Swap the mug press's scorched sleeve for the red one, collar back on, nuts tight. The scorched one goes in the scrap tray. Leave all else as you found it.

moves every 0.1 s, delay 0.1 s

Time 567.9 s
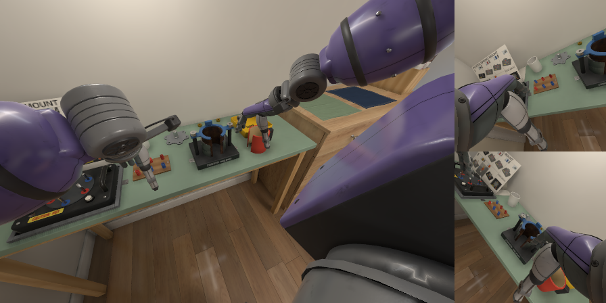C542 R520573349500600500428500569096t515488623i521606624m504606625r487607622e587480299 L448573311500600500572500431096t515512623i521394624m504394625r487393622e413530239 E456542

hold
R500492500e505501496 L500496500
R500481500e512504489 L500489500
R500480500 L500485500
R500490499 L500485500e501485500
L500488500
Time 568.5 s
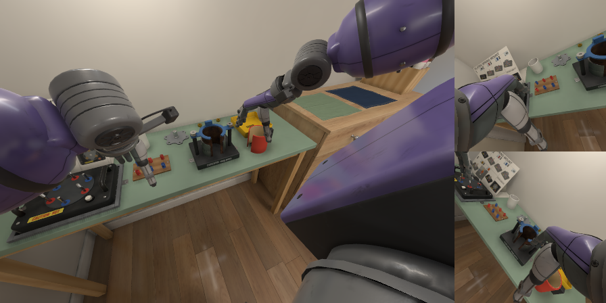C542 R520566349500600500428500569096t515488623i521606624m504606625r487607622e591481295 L448568311500600500572500431096t515512623i521394624m504394625r487393622e413526240 E456542

hold
hold
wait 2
L500501500500500499500
L502502499499500497500
L504504497499499494500e497499497
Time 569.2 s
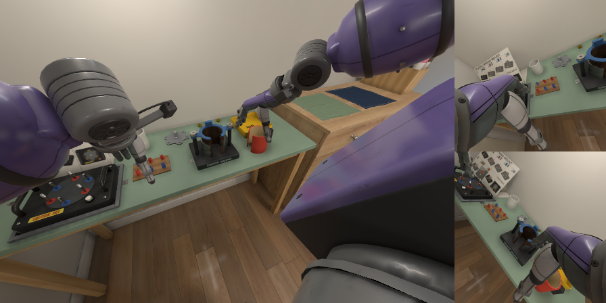C542 R520567349500600500428500569096t515488623i521606624m504606625r487607622e590481296 L448567311502600499572498431096t515512623i521394624m504394625r487393622e413526239 E456542

L506505495498499491500e496497495
L508506493497499488500e494500493
L511507492497498485500e493500491
L513508490497496482500e492499489
L516505488496495479500e492499489
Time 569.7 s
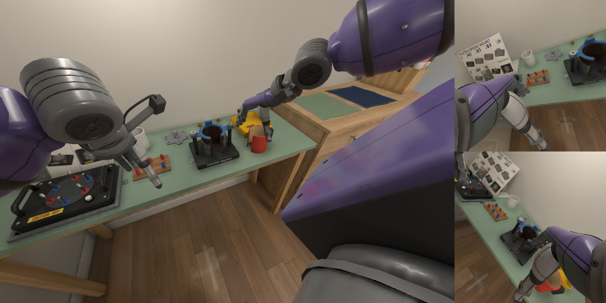C542 R520566349500600500428500569096t515488623i521606624m504606625r487607622e591481295 L455570307526597496572478434096t515512623i521394624m504394625r487393622e410525235 E456542

L518504486495494475500e490501486
L521499486494492472500e489501484
L523493486494490470500e490501484
L523489487493487468500e488501480
L522481488492484464500e488501478
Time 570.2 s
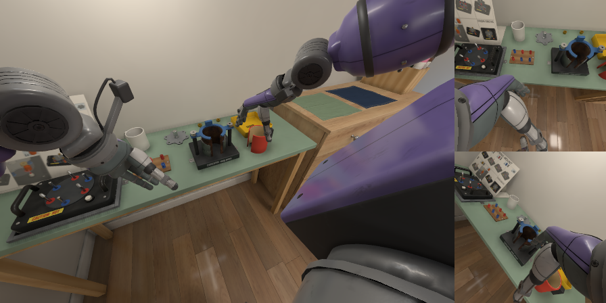C542 R520566349500600500428500569096t515488623i521606624m504606625r487607622e591481295 L468567300571570497559438449096t515512623i521394624m504394625r487393622e405525227 E456542

L520473491491482462500e489500478
L516467495490480460500e489500476
L510460499489477458500e489501474
L501454504487475457500e490502474
L491450508486473456500e491501473
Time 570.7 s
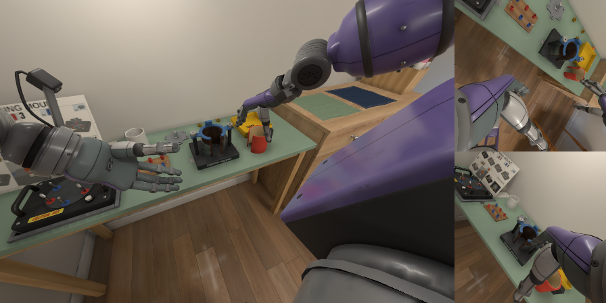C542 R520566349500600500428500569096t515488623i521606624m504606625r487607622e591481295 L476546299596505527510403479096t515512623i521394624m504394625r487393622e399525213 E456542

L480450512485472456500e492501472
L470452514481471453500e493501472
L466457514476471450500e494502473
L464465513470473446500e496504478
L463474510467475444500e497504479
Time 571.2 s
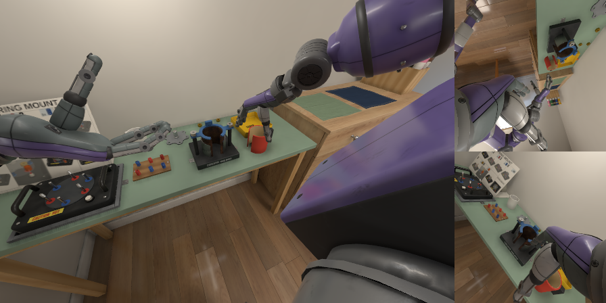C542 R520566349500600500428500569096t515488623i521606624m504606625r487607622e590481295 L459520308546457578433426499096t515512623i521394624m504394625r487393622e396525200 E456542

L460485509466477444500e497505479
L455494510467477444500e498503482
L452503513470476448500
L449512515471473452500
L449520512471472454500
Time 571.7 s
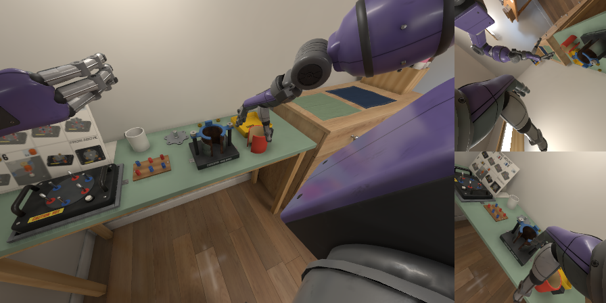C542 R520566349500600500428500569096t515488623i521606624m504606625r487607622e590481295 L432520314475501597404513475096t515512623i521394624m504394625r487393622e396526192 E456542

L454528504472473457500
L461534496472474460500e500498497
L470537489473475462500
L478539483473476465500
L486536479475479469500
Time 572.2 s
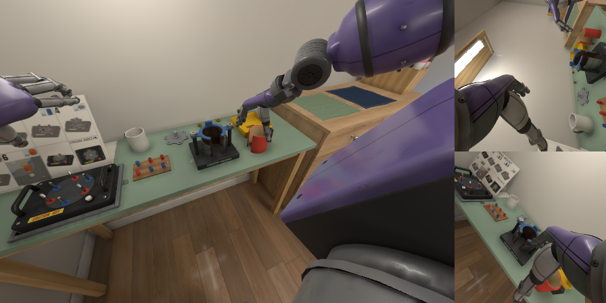C542 R520566349500600500428500569096t515488623i521606624m504606625r487607622e590481295 L412541309462569562455544423096t515512623i521394624m504394625r487393622e396525191 E456542

L493532477476481472500
L498529475478482476500
L500525475480485480500
L501520476481487483500
L502515480483489487500
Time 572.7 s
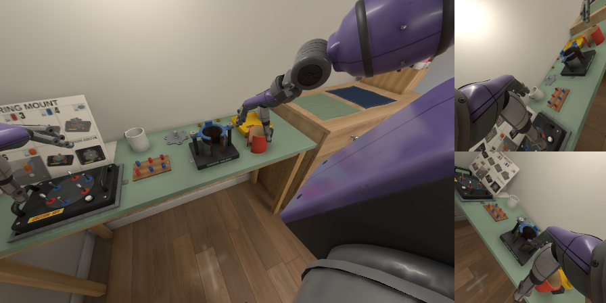C542 R520566349500600500428500569096t515488623i521606624m504606625r487607622e590481295 L412557295488597520498520402096t515512623i521394624m504394625r487393622e396523189 E456542

L502511483486492490500
L501508486489494493500
L500505490492495495500
L501503493494497497500
hold
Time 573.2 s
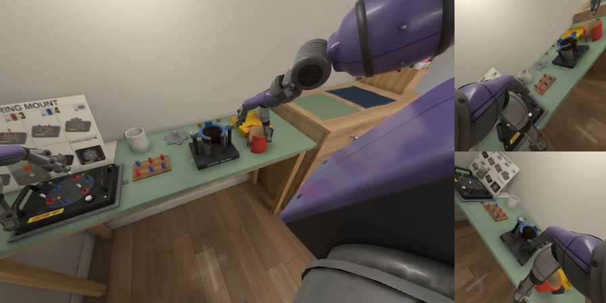C542 R520566349500600500428500569096t515488623i521606624m504606625r487607622e590481295 L413561287500600501511501401096t515512623i521394624m504394625r487393622e396522190 E456542

hold
L500500500500500500500
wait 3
R500501500499500501500e504505501
R499502500498501502500e507510503 Le500496500
R498504501498502502500e509514505
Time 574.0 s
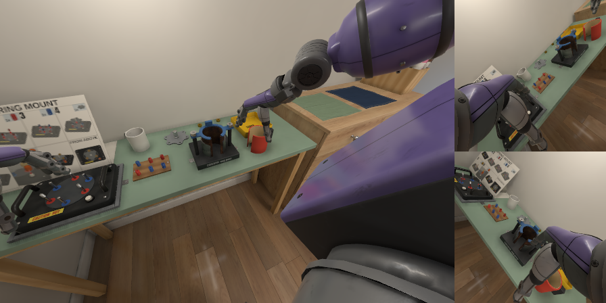C542 R519567349499600498428500570096t515488623i521606624m504606625r487607622e592483296 L413562287500600500511500401096t515512623i521394624m504394625r487393622e396521190 E456542

R497506501497503503500e510518507
R495507501495503504500e512523510 L499500500
R492508501494503505500e513529512
R488510500494503505500e511534515
R484512499493503505500e509539518
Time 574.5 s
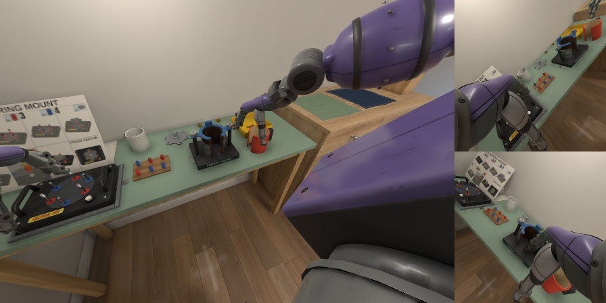C542 R515571349491599489432502573096t515488623i521606624m504606625r487607622e598497302 L413561287500600500511500401096t515512623i521394624m504394625r487393622e396521190 E456542

R479511499492503505500e506543521
R475511498492502505500e501547523
R469510496492501505500e495548525
R463508494492500504500e487548528
R458506492492500503500e478545530
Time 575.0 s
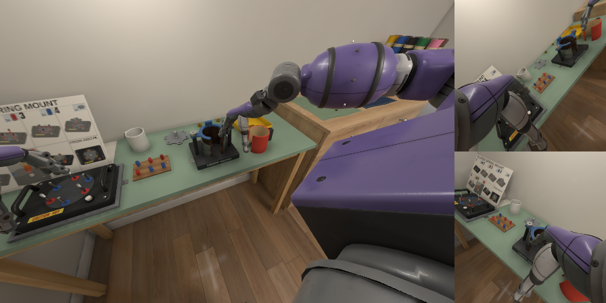C542 R500576346482595475434508575096t515488623i521606624m504606625r487607622e596522315 L413561287500600500511500401096t515512623i521394624m504394625r487393622e396521190 E456542

R455503491493499502500e470541531
R453500487495498500500e463537530 L500500500
R451497484497497499500e455530529
R451497481498497497500e450524527
R453496479500498495500e447517524
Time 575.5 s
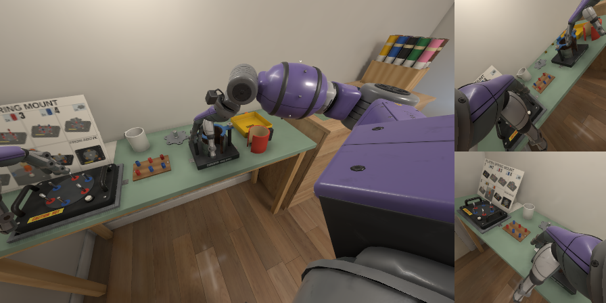C542 R475576337485593466432515571096t515488623i521606624m504606625r487607622e574540330 L413561287500600500511500401096t515512623i521394624m504394625r487393622e396521190 E456542

R454494477502499494500e443510521
R458491478505500493500e443501517
R462489478508500493500e443497512
R465487478509500494500e446493508
R469485480510501495500e450488504
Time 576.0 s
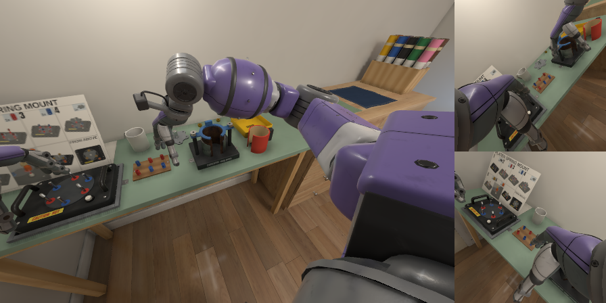C542 R454571325496597475433516573096t515488623i521606624m504606625r487607622e544541337 L413561287500600500511500401096t515512623i521394624m504394625r487393622e396521190 E456542

R473485482511502496500e454486501
R477485484511502498500e462485499
R481486485510502498500e465486497
R485487488509502499500e472487496
R489489490508502500500e479489496
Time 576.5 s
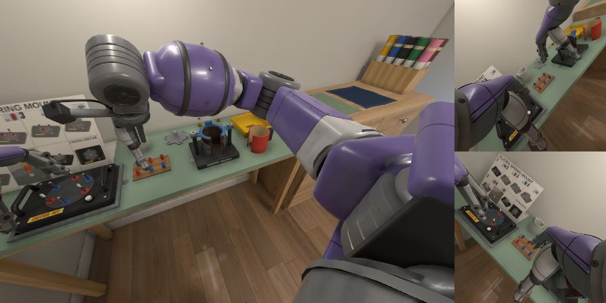C542 R443564317500600494437504577096t515488623i521606624m504606625r487607622e523533336 L413561287500600500511500401096t515512623i521394624m504394625r487393622e396521190 E456542

R493492493505501500500
R496496496503501500500
hold
hold
R500500500
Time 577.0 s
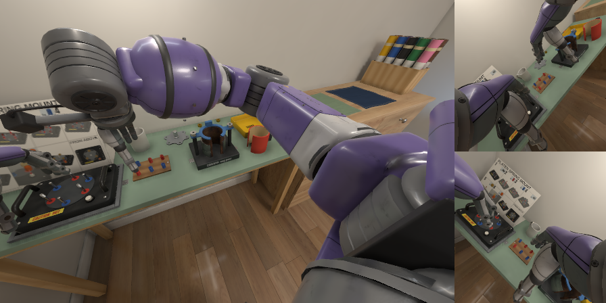C542 R441562316500600500438500578096t515488623i521606624m504606625r487607622e519531335 L413562287500600500511500401096t515512623i521394624m504394625r487393622e396521190 E456542

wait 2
B501498498
B504493493
B507487487
B510482483
B513477478
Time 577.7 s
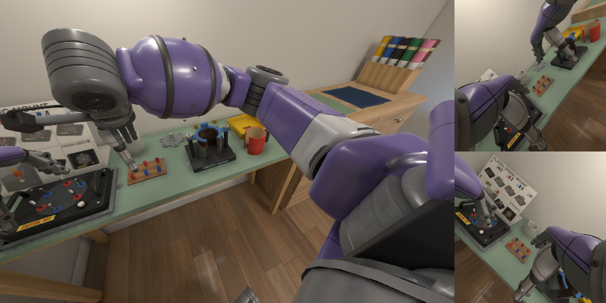C542 R441562316500600500438500578096t515488623i521606624m504606625r487607622e519531335 L413562287500600500511500401096t515512623i521394624m504394625r487393622e396521190 E456542

B516473473
B517470470
R500500501 B519466467
B520464465
B520463464
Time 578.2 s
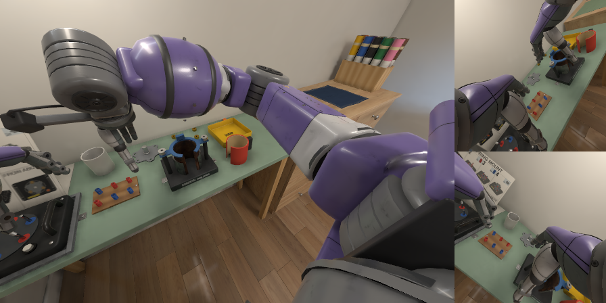C542 R441562316500600500438500578096t515488623i521606624m504606625r487607622e519531335 L413562287500600500511500401096t515512623i521394624m504394625r487393622e396521190 E456542

B520462463
B520462463
B520464465
B519466466
B518469469
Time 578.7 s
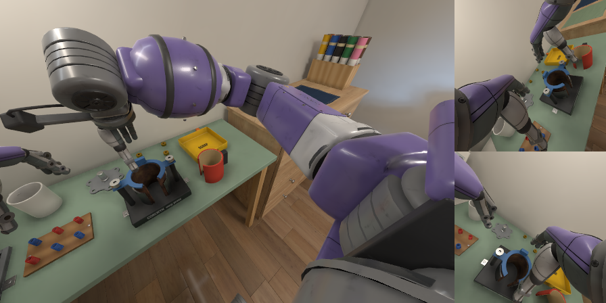C542 R440562316500600500438500578096t515488623i521606624m504606625r487607622e519531335 L413562287500600500511500401096t515512623i521394624m504394625r487393622e396521190 E456542

B515472473
B513476477
B511480480
B509486485
B506491491
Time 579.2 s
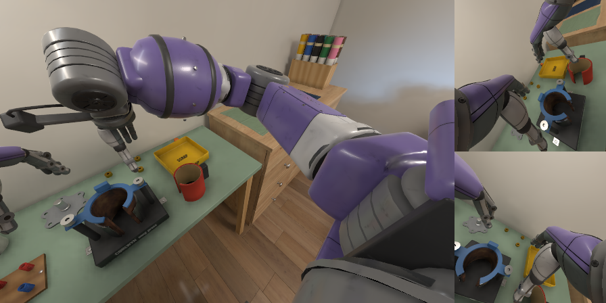C542 R440562316500600500438500578096t515488623i521606624m504606625r487607622e519531335 L413562287500600500511500401096t515512623i521394624m504394625r487393622e396521190 E456542

B502496496
hold
hold
hold
hold
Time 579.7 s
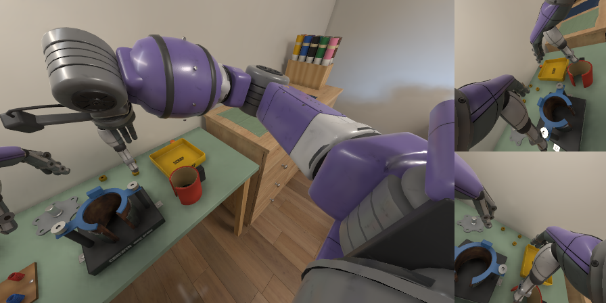C542 R440562316500600500438500578096t515488623i521606624m504606625r487607622e519531335 L413562287500600500511500401096t515512623i521394624m504394625r487393622e396521190 E456542

hold
hold
hold
E507500
E528500
E560500
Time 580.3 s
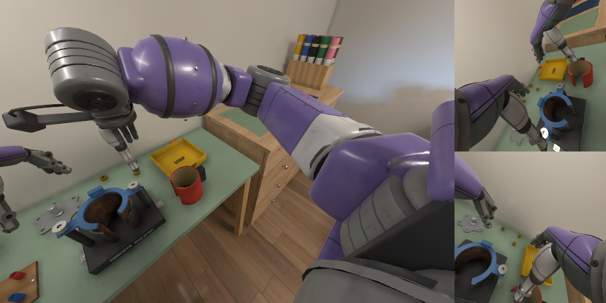C542 R443562318500600500441500580096t515488623i521606624m504606625r487607622e522531334 L415562290500600500508500400096t515512623i521394624m504394625r487393622e395521194 E457542

E593499
E616499
E623499
E613499
E587499
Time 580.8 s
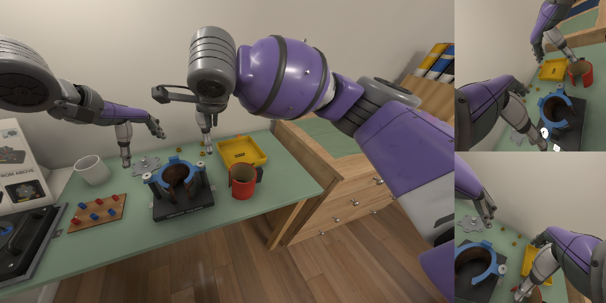C542 R500562336500600500493500600096t515488623i521606624m504606625r487607622e576531308 L461562327500600500453500412096t515512623i521394624m504394625r487393622e393521257 E490542

hold
hold
hold
hold
hold
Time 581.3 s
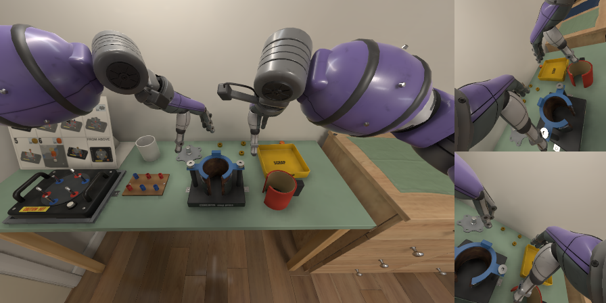C542 R519562335500600500511500599096t515488623i521606624m504606625r487607622e588531294 L479562333500600500438500421096t515512623i521394624m504394625r487393622e399521276 E500542

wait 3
Lr500504501
Li501500500m501500500r500524499
Li502500500m502500500r501558481
Lr502560455
Li502500500r503540449
hold
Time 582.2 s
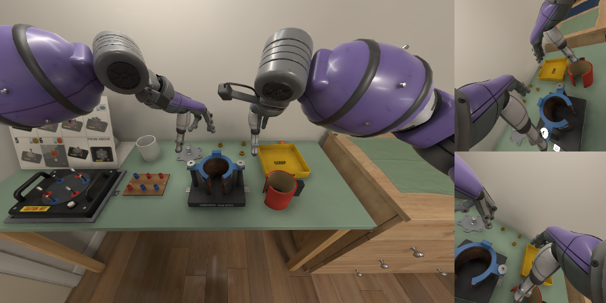C542 R519562335500600500511500599096t515488623i521606624m504606625r487607622e588531294 L479562333500600500438500421096t515512623i523394624m506394625r489459583e399521276 E500542

hold
Lr500500494
Lr500499496
Rr500497501
Ri501500500m501500500r500476499
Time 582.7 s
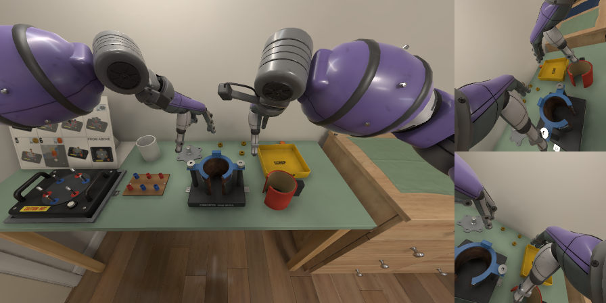C542 R519562335500600500511500599096t515488623i521606624m504606625r487606622e588531294 L479562333500600500438500421096t515512623i524395624m506394625r490460566e399521276 E500542

Ri502500500m502500500r501442481
Rr502439455
Ri502500500r503460449
hold
Rr501499484
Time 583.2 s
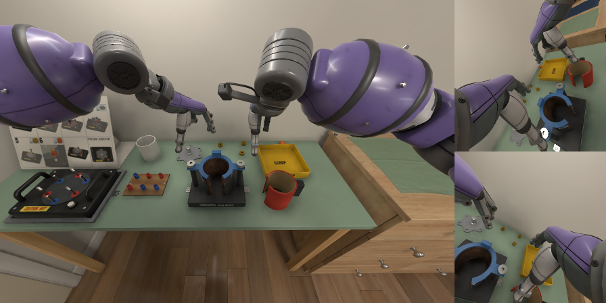C542 R519562335500600500511500599096t515488623i524605624m506606625r490540572e588531294 L479562333500600500438500421096t515512623i524395624m506394625r490460566e399521276 E500542

Rr500501494
R498503500t500504501i500493501m500496500 L499502500500502500500t500496501i500507501m500504500
R492512500t500509501i500488501m500491500 L495508500500509500500t500491501i500512501m500510500
R487521501t500511501i500486501m500488500 L491513501500516500500t500489501i500514501m500512500
R484529501t500513500i500488500m500488500 L489516502500519500500t500487500i500512500m500512500
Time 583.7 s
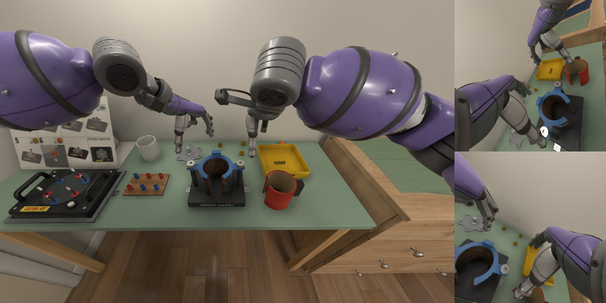C542 R516566335500600500510500599085t515496624i524594626m506598625r490541566e586534295 L477565333500600500429500429085t515504624i524406626m506402625r490460566e398524275 E500542

R485533501t500512500i500489500m500488500 L489516501500519500500t500488500i500511500m500512500
R489531501t500513500i500489500m500488500 L491516500500519500500t500487500i500511500m500512500
R494523501t500514500i500489500m500488500 L492516500500518500500t500486500i500511500m500512500
R498513500t500513500i500489500m500488500 L493517501500519500500t500487500i500511500m500512500
Rt500510500i500495500m501489500 L494517501500519500500t500490500i500505500m500511500
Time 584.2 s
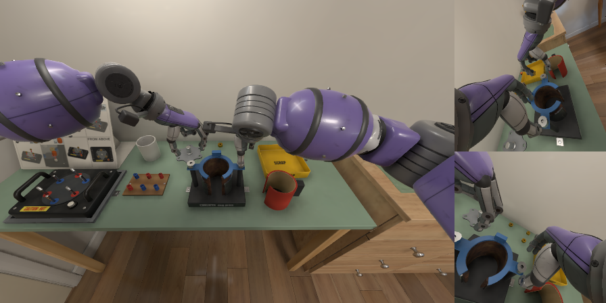C542 R511580335500600500511500599048t515515624i524577626m506580625r490541566e583542296 L472573334500600500409500458048t515485624i524423626m506421625r490460566e397530274 E500542

Rt500502500i500496500m501495500 L496518500500519500500t500498500i500504500m500505500
Rt500502500i500498500m500496500 L498516500500516500500t500498500i500502500m500503500e505507505
Rt500503499i500496499m500498499r500500499e501496500 L499509500500510500500t500497499i500504499m500502499
Rt500499500i500499500m500499500 Lt500501500i500501500m501501500
Rt500502500i500498500m500499500 L500500500500500500500t500498500i500502500m500501500
